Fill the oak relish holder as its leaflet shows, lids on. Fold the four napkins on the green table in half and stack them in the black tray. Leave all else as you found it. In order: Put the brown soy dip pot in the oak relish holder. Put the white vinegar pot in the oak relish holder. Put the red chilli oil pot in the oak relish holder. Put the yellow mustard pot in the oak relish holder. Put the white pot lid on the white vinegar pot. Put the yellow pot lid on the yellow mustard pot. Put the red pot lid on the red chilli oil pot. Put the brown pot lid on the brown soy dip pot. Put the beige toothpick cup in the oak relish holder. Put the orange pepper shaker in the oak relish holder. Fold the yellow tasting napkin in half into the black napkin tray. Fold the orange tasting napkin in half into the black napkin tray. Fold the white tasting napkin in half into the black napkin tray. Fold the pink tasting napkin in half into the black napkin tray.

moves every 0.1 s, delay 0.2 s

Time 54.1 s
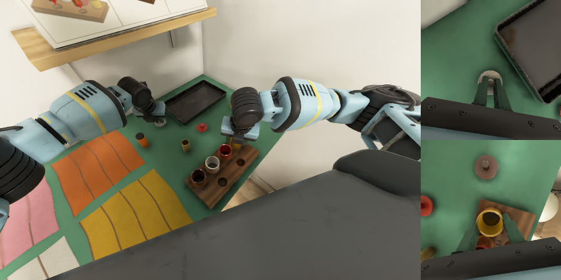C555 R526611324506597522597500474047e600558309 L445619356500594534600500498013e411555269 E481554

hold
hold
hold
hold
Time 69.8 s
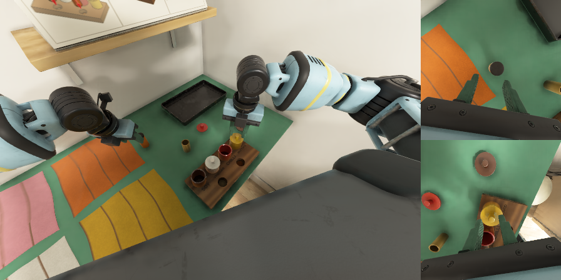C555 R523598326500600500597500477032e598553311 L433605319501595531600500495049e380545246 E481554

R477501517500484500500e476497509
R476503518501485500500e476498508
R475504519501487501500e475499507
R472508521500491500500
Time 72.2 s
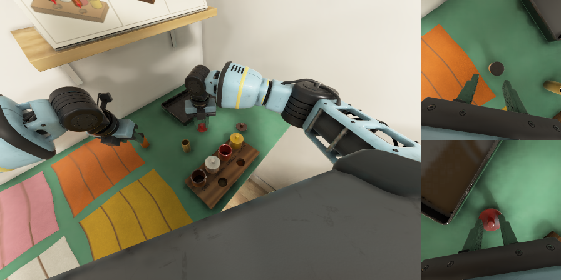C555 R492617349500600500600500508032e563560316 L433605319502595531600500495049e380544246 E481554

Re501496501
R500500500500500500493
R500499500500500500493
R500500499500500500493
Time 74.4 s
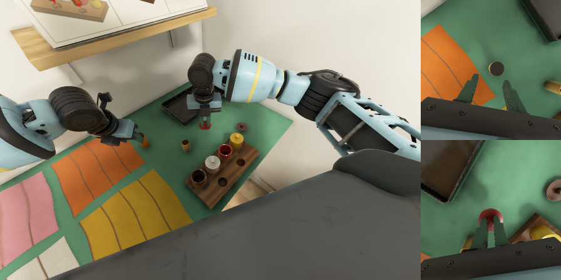C555 R499603338500600501600500509013e573555317 L433605319502595531600500494049e380544246 E481554

R524492464e526497496
R521497470
R517500476
R511501484
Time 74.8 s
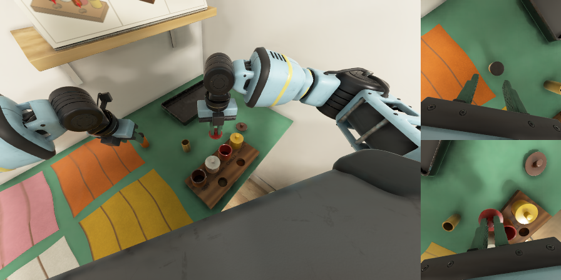C555 R508599323500600501600500509013e585553315 L433605319502595531600500494049e380544246 E481554

R506500490
R503500496
R501500499
hold
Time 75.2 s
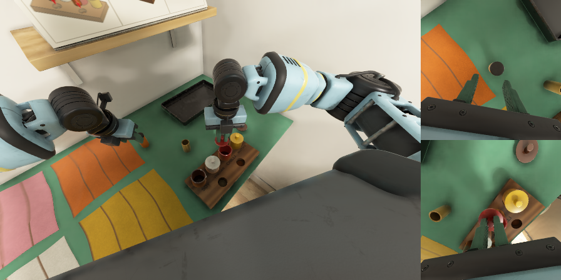C555 R512599318500600500600500509013e588554314 L433605319502595531600500495049e380544246 E481554

hold
R503502493
R506504487
R506505486
R506505488
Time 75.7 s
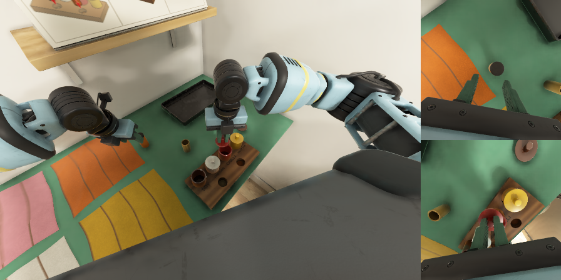C555 R513600316500600500600500509013e590555314 L433605319502595531600500494049e380544246 E481554

R504504493
R501503498
hold
hold
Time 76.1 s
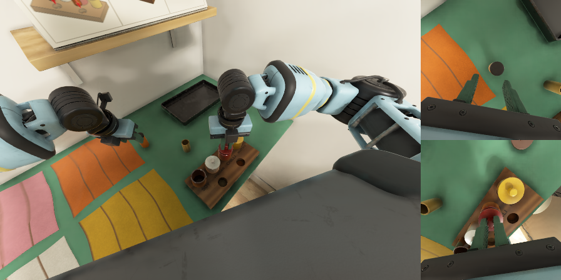C555 R515602312500600500600500509013e591556313 L433605319502595531600500494049e380544246 E481554

R500500500
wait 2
R500502500
R500504500
R500504501
R500504501
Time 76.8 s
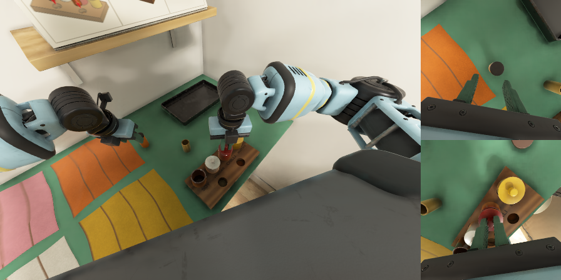C555 R515603312500600500600500509013e591556313 L433605319502595531600500495049e380544246 E481554

R500504500
R500504499
R500504499
R500504500
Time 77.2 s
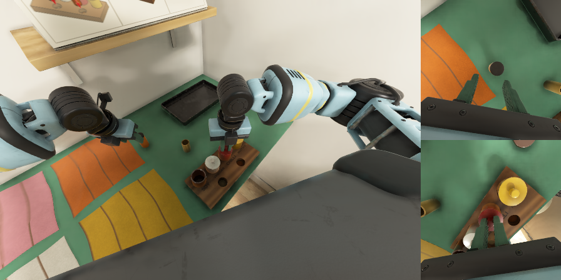C555 R515605312500600500600500509013e591557313 L433605319502595531600500495049e380544246 E481554

R500505500
hold
hold
R500503500500500500519
R500502500
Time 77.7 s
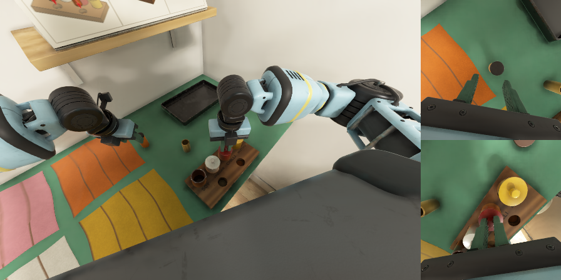C555 R515605312500600500600500509013e591557313 L433605319501595531600500495049e380544246 E481554

hold
R500500499
hold
hold
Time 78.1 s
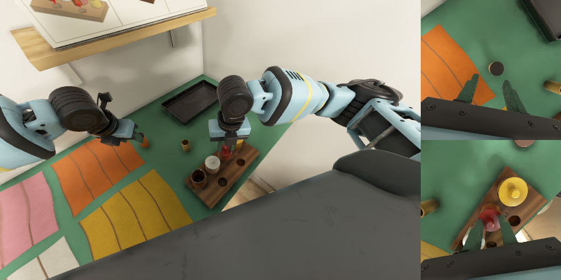C555 R515605312500600500600500509032e591557313 L433605319502595531600500494049e380544246 E481554

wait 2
R500495500
R500489501
R501483504
R504480509
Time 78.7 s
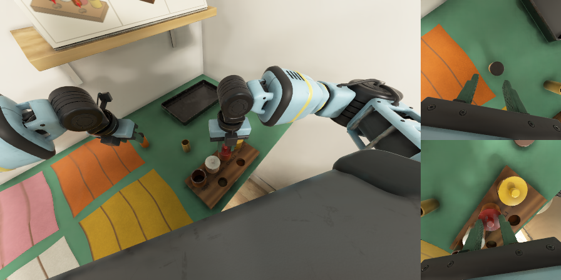C555 R515603312500600500600500509032e591556313 L433605319502595531600500494049e380544246 E481554

R511487521e511488498
R518495535
R521499541
R521501543
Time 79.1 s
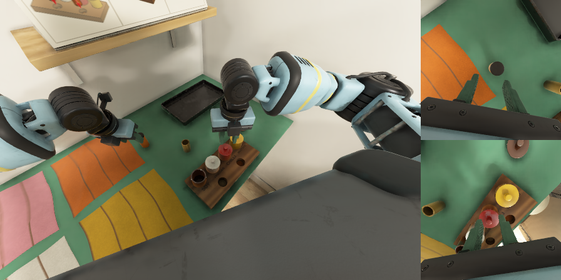C555 R519597321500600500600500509032e595552312 L433605319502595531600500495049e380545246 E481554

R521502542
R522504541
R522511536
R521519529
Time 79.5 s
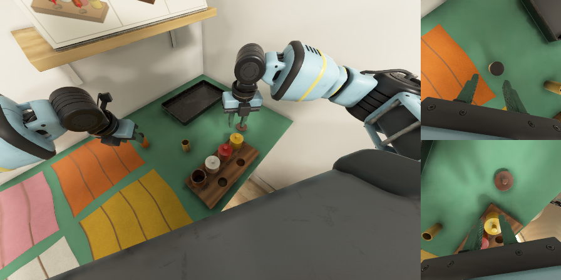C555 R528598337500600500600500509032e600552310 L433605319502595531600500495049e380545246 E481554

R517522520
R511519513
R506515506
R502510502
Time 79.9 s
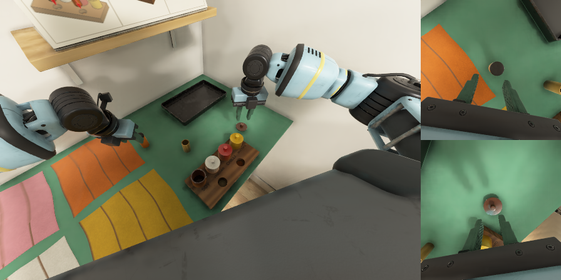C555 R536605349500600500600500509032e602555309 L433605319501595531600500494049e380545246 E481554

R500505500
hold
hold
hold
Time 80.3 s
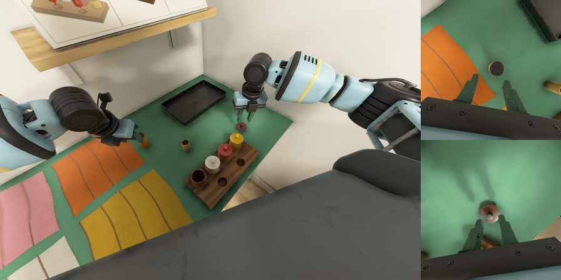C555 R537609350500600500600500509032e602556309 L433605319502595531600500495049e380545246 E481554

R499505500e499498501
R499510501
R500512501
R500513500
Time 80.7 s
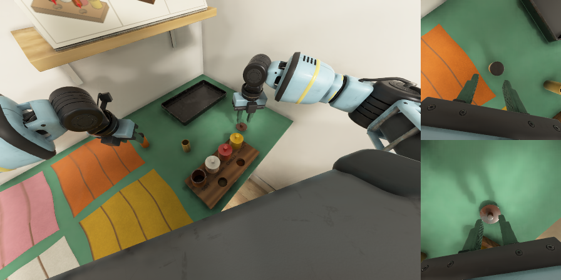C555 R536612350500600500600500509032e602555309 L433605319502595531600500495049e380544246 E481554

R499513500
R499512500
R500509500
R500505500
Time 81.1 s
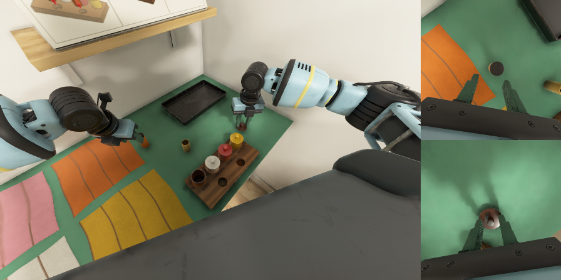C555 R536617350500600500600500508032e601558309 L433605319502595531600500494049e380544246 E481554

R500502500
R500501500500500500493
hold
hold
R500501500500500500493
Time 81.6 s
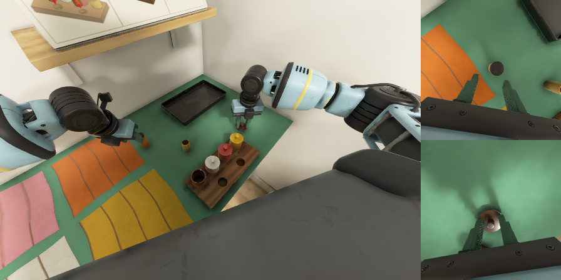C555 R536618350500600500600500508025e601558309 L433605319502595531600500495049e380544246 E481554

hold
R500502500500500500493
hold
R500502499500500500495
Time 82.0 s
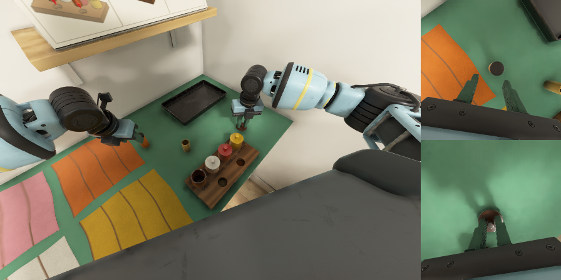C555 R536618350500600500600500508013e601558309 L433605319502595531600500495049e380545246 E481554

hold
R500502500499500500495
R500502500499500500504
hold
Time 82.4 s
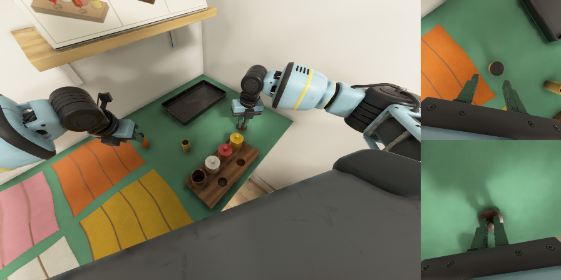C555 R536618350500600500600500508013e601558309 L433605319502595531600500495049e380545246 E481554

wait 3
R500498499
R500493499
R498484500
R494477499
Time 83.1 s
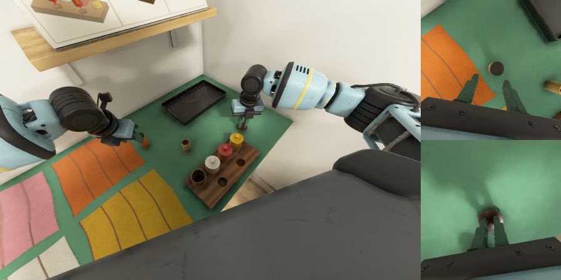C555 R536616350500600500600500508013e602558308 L433605319502595531600500494049e380544246 E481554

R483474495
R472473491
R467474488e478489511
R465477485e477489510
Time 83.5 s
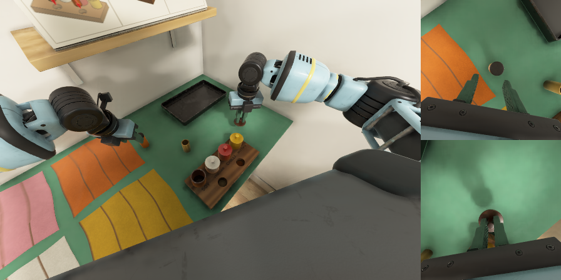C555 R529606348500600500600500508013e597555311 L433605319501595531600500495049e380544246 E481554

R466485477
R468493469
R470498465
R470499464
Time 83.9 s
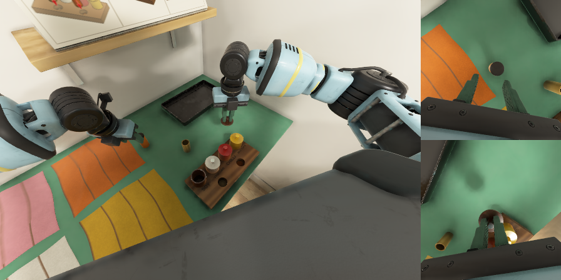C555 R513599336500600500600500508013e587553315 L433605319501595531600500495049e380545246 E481554

R469500464
R470500464e474500505
R472500463
R474500462
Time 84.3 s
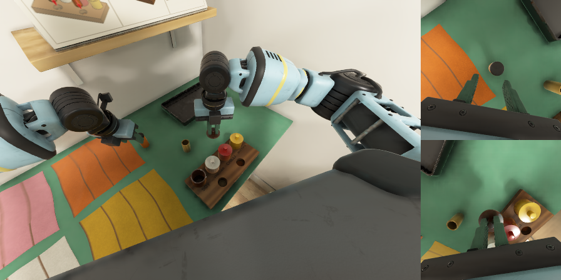C555 R499598320500600500600500508013e577553317 L433605319502595531600500494049e380544246 E481554

R481501460
R487503459
R491502464
R493502472
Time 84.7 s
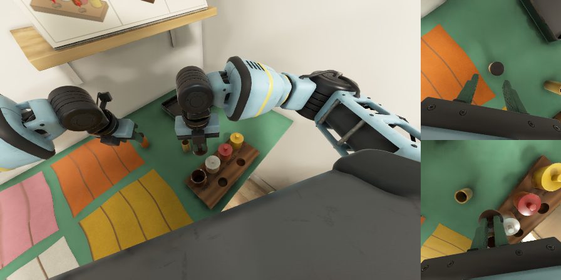C555 R491599302500600500600500508013e567555317 L433605319501595531600500494049e380544246 E481554

R495502481
R497501489
R499500495
hold
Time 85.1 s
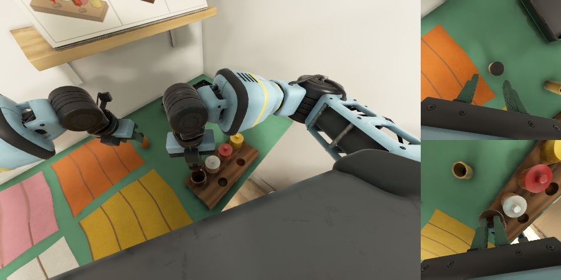C555 R489599295500600500600500508013e562557317 L433605319502595531600500495049e380544246 E481554

hold
hold
R502501494
R505503487
R506505484
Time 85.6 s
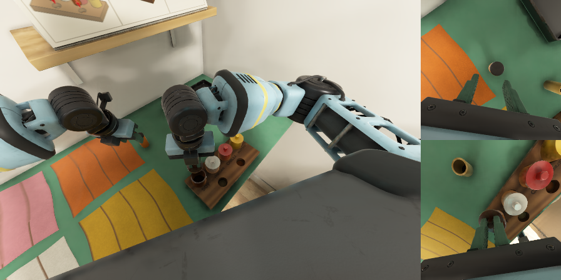C555 R489599294500600500600500508013e562557317 L433605319502595531600500494049e380544246 E481554

R505505486
R503504492
R501503498
R500502500
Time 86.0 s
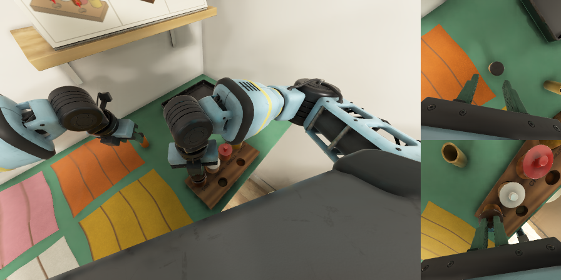C555 R492601288500600500600500508013e562559317 L433605319502595531600500494049e380544246 E481554

hold
hold
R500502500
R501503500
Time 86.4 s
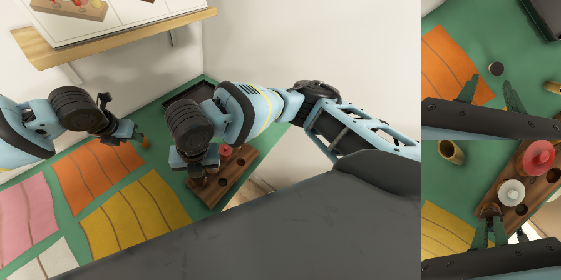C555 R492602288500600500600500508013e563560317 L433605319502595531600500495049e380544246 E481554

R501504501
R500504501e501498500
R499504500
R500503500
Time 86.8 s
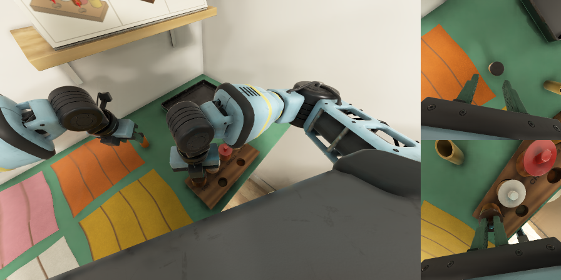C555 R492604288500600500600500508013e563560316 L433605319501595531600500495049e380544246 E481554

R500504500
R500504500
hold
hold
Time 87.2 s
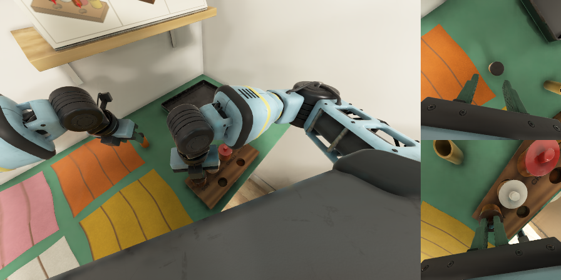C555 R492605289500600500600500508013e563560317 L433605319501595531600500495049e380544246 E481554

R500503500499500500519
R500502500
hold
R501501499500500500500
hold
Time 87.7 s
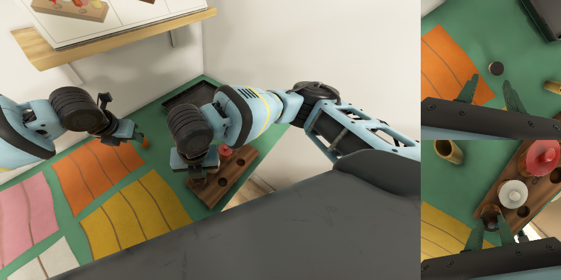C555 R492605288500600500600500508031e563560316 L433605319502595531600500494049e380544246 E481554

R500501500
hold
hold
R500496500
R500490501
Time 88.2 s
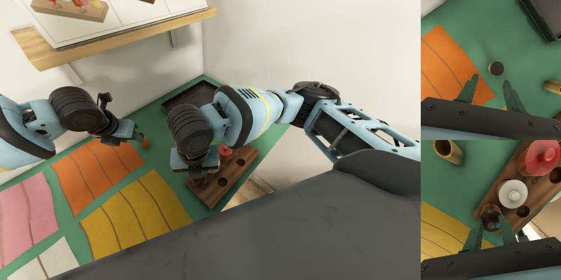C555 R492605288500600500600500508032e563560316 L433605319502595531600500494049e380544246 E481554

R499484503500501500500
R496483508500503500505
R491489521500507500500
R486495533500511500510
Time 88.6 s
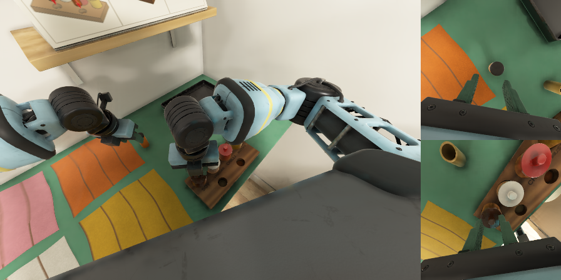C555 R491599291500600500600500505037e562557317 L433605319501595531600500495049e380544246 E481554

R484500539500513500500
R483502540500514500504
R483502539501514500500e490495500
R484502537501512500500e489494500
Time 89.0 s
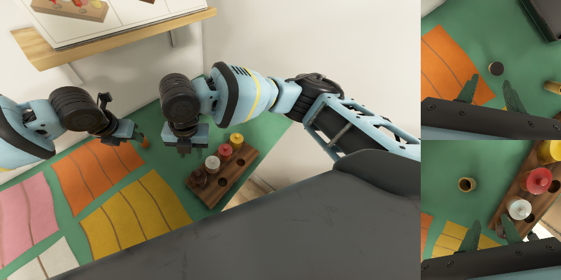C555 R484598308500600499599500485046e560556317 L433605319501595531600500495049e380544246 E481554

R487503531501510500500
R491504522501508501500
R495505512
R498506505500501500503
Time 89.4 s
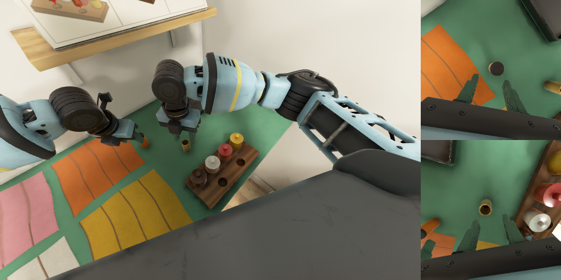C555 R479600320500600500596500471046e556555317 L433605319501595531600500495049e380544246 E481554

hold
hold
hold
hold
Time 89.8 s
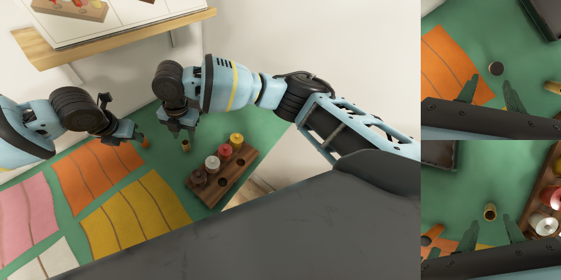C555 R478601321500600500596500471049e555555317 L433605319502595531600500494049e380544246 E481554

hold
R500505500
R499510500
R499514500
R500515500
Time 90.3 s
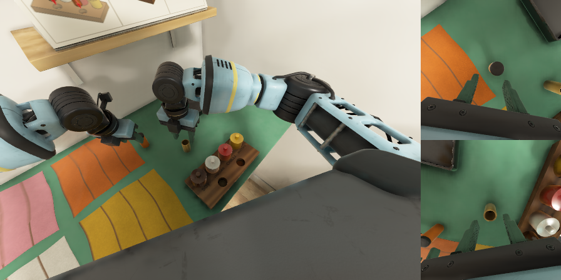C555 R478604321500600500596500471049e555556317 L433605319501595531600500495049e380544246 E481554

R500516501
R500515501
R500511499
R500506500
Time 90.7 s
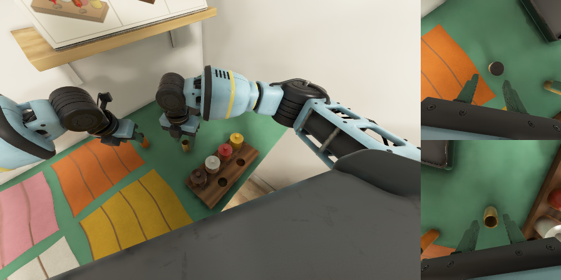C555 R478610321500600500596500471049e555560316 L433605319501595531600500495049e380544246 E481554

hold
R500501500
R500500500500500500494
R500500500
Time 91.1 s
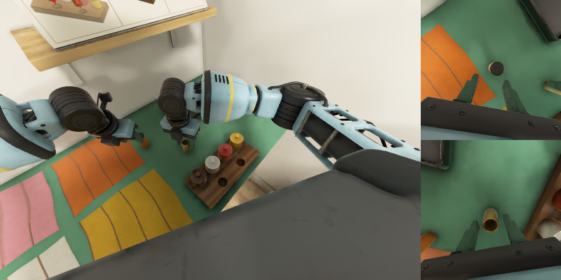C555 R478612321500600500596500471049e555561316 L433605319502595531600500495049e380544246 E481554

hold
R500500500500500500494
hold
R500500500500500500494
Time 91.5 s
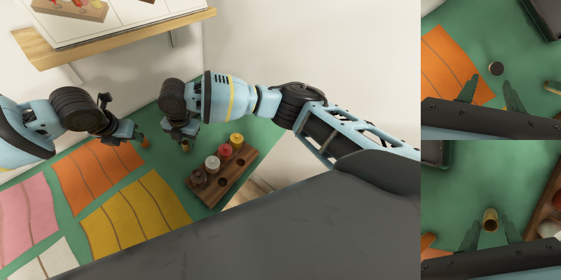C555 R478612321500600500596500471037e555561316 L433605319502595531600500495049e380544246 E481554

hold
R500500500500500500494
hold
hold
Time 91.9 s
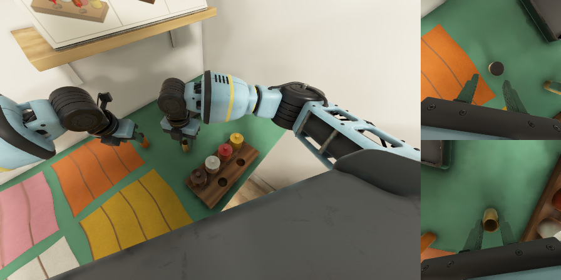C555 R478612321500600500596500471029e555561316 L433605319502595531600500495049e380544246 E481554

hold
R500500500500500500494
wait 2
R500496500
R500490500
R500481500
R500474500e500484503
R502467498e501480504
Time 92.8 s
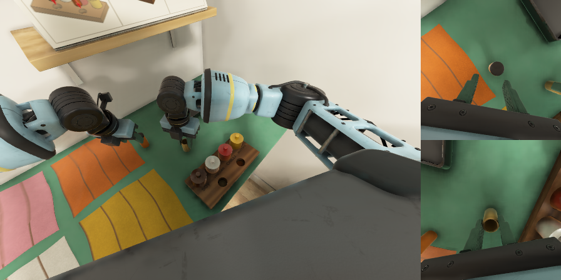C555 R478609321500600500596500471029e555559316 L433605319502595531600500494049e380544246 E481554

R505463494
R514468485
R522475478e520487503 L501500501
R527481473e524480503 L502502504
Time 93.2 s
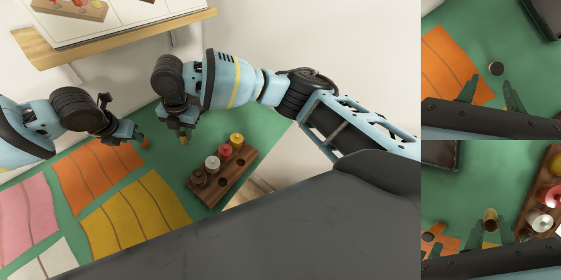C555 R480594319500600500596500471029e557551318 L433605319502595531600500494049e380544246 E481554

R529485470e527477503 L503503508
R530492469e526487501 L504505511
R531498468 L504505511
R532500467 L503507510
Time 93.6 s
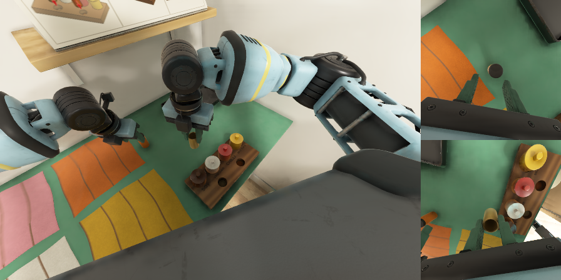C555 R492586306500600501596500471029e569544319 L434606322502595530600500495049e382545248 E481554

R532502467 L502510507
R529504470 L500507505
R525507473 L500505503
R516513483 L500503501
